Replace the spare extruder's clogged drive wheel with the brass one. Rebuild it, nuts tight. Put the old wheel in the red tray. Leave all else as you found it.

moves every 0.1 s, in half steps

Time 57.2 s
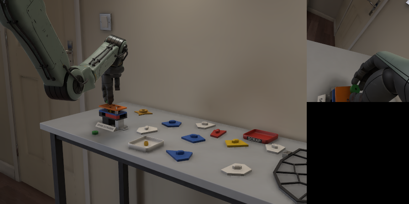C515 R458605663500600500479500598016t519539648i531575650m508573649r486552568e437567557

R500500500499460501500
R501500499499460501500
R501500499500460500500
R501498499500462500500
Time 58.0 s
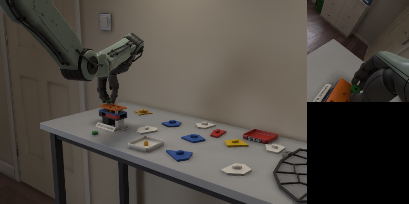C515 R458605663500600500425499566016t519539648i531575650m508573649r486552568e447554569

hold
hold
R501496499499500499500t502508498m500495498
R501492499
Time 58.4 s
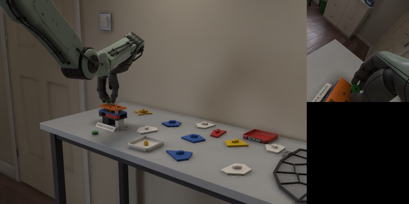C515 R458604663500600500424500565016t519539648i531575650m508573649r486552568e447553570

hold
hold
hold
R500488500
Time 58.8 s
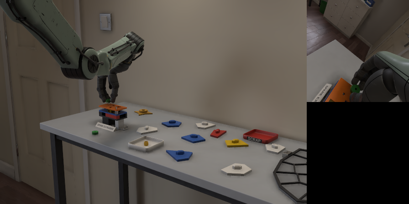C515 R458603663500600500424500565016t519539648i531575650m508573649r486552568e447553570

R503474500500502500500
R514464505500508500500
R525464511500514500500
R531474514500522500500
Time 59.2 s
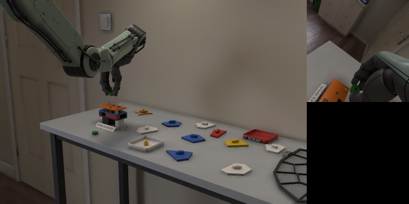C515 R462596665500600500429500571016t520538648i531574650m508572649r486552568e449552571

R532486515500528500500
R535494515500532500500
R538496515500534500500
R542500519500536500500
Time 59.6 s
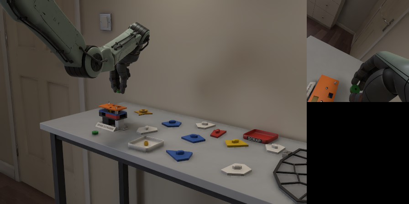C515 R470595668499600500449500586016t520538648i531574650m508572649r486552568e450552570

R547502523501536499500
R545508519501534499500
R539516516500534500500
R533528514501536499500
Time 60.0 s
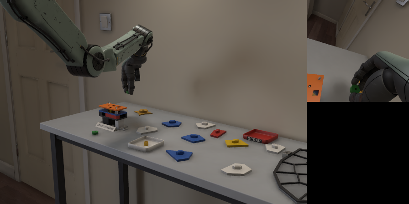C515 R480597672499600500474500597016t520538648i531574650m508572649r486552568e452551570

R528538511501536499500
R523556510501534499500
R520568510501534499500
R515580508500534497500
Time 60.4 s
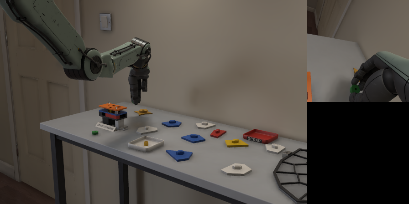C515 R485611674499600500501500600016t520538648i531574650m508572649r486552568e450554568

R509582505500532497500
R503568500501524499500
R500550500501516499500
R499534499501508499500
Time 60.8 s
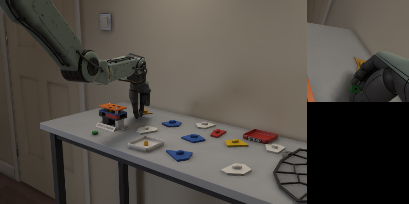C515 R486624675500600500518501598016t520538648i531574650m508572649r486552568e448555568

R499522499
R500512500
hold
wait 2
Rt501505499i500497499m500498499
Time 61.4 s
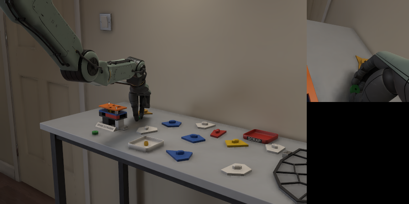C515 R486626675500600500518500598016t520538648i531574650m508572649r486552568e447555568

Rt500499500i500499500m500499500
Ri500501500m500501500
R500502500500502500500
Rt500499500i500502500m500502500
